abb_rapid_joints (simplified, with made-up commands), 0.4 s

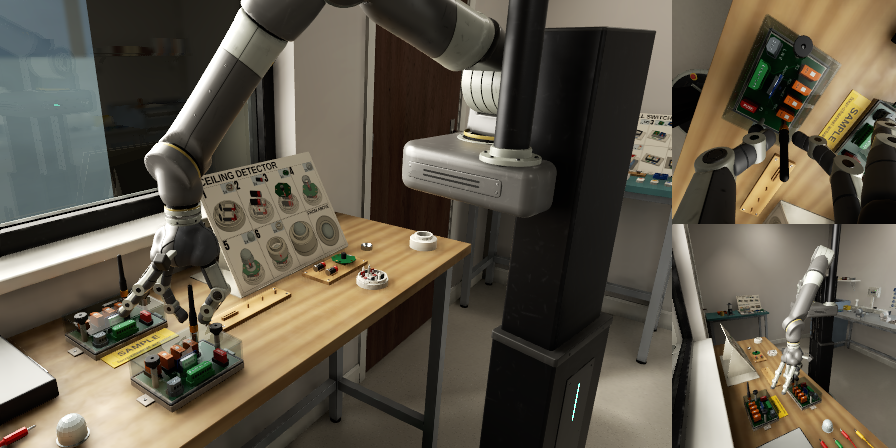R joints -83 59 -28 94 30 44 -16, 328 513 97, 0 0 -100, 79 62 0, 21, tips 0 -23 176, 30 117 163, 0 21 178, -30 121 160. Torso joints 962. Base. Camera -462 858 550, 71 -62 -32, -66 -75 1
MoveAbsJ [-83.2,59.2,-28.1,93.7,29.9,43.7,-16.3], v10, fine, tool0;
g_MoveTo 20.7;
Set_thumb [0.0,-23.2,176.0];
Set_index [30.3,117.3,163.5];
Set_middle [0.0,20.8,178.1];
Set_ring [-30.3,120.9,160.1];
Set_torso [962.3];
Set_base [0.0,0.0,0.0];

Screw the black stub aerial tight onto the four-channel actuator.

MoveAbsJ [-74.3,56.6,-16.1,93.3,14.7,39.2,-54.8], v150, fine, tool0;
g_MoveTo 20.6;
Set_thumb [0.0,-22.9,175.8];
Set_index [30.3,124.7,156.7];
Set_middle [0.0,20.7,178.1];
Set_ring [-30.3,124.3,157.0];
Set_torso [964.0];
